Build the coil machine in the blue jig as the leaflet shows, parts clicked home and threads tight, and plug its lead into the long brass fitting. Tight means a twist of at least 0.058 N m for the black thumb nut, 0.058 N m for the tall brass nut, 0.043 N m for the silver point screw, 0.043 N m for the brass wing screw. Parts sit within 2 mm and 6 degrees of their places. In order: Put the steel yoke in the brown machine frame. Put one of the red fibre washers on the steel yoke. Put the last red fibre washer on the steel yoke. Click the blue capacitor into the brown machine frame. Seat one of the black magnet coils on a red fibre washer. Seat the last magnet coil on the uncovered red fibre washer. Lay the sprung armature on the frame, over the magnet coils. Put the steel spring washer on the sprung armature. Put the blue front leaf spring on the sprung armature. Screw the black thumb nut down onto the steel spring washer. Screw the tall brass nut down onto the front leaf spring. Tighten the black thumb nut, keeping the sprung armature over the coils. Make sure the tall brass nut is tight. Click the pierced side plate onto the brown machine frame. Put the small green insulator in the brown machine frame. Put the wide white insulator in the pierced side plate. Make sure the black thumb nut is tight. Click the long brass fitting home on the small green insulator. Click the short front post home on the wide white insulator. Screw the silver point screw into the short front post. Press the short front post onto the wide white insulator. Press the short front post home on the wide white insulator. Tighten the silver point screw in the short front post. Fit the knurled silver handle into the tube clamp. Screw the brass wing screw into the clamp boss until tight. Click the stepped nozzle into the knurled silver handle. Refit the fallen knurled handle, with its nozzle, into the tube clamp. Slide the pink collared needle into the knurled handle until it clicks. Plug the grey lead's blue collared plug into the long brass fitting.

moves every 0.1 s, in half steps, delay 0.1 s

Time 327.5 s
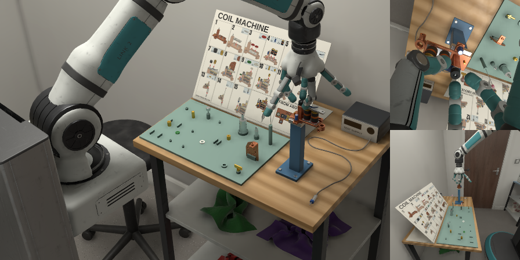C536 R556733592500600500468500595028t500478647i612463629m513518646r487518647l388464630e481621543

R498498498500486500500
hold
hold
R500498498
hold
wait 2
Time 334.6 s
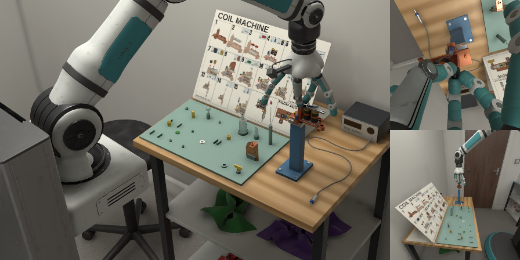C536 R556733592500600499537501593007t500490646i590471645m508510646r492509646l411471645e480621543

R500482500
R500478500
Rm482481481r517479480
hold
R498500498m489483485r514484484l500501501
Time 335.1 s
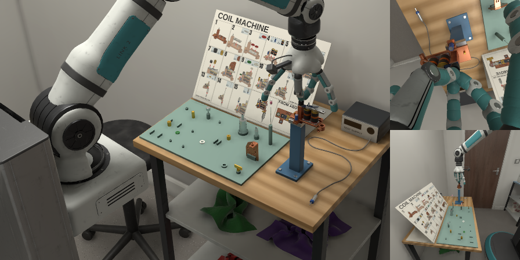C536 R556730592500600500537500593000t500497643i590471645m503507643r493504644l411471645e480620543

hold
Rt500496504i523493484m502501503r501503503l477493484
Rt500498504m501500503r503502503
R498500496t500499503m500499502r503501502
R498502496t500502501m497496502r505497503
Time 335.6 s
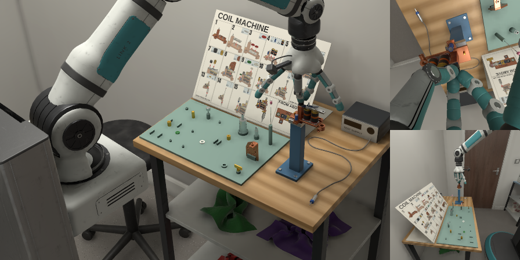C536 R556730592500600500537500593001t500494647i610464631m506508647r493507647l390465631e480620543

Ri503499498m495494502r505496502l497499498
Rt500513492i500500501m492490492r510490491l499500500
Rt500520487i497501503m488485486r514485487l502501502
Rt500524482i494502505m485482482r517481483l506502505
R500496498t500529476i494502505m481477477r521475477l506502505
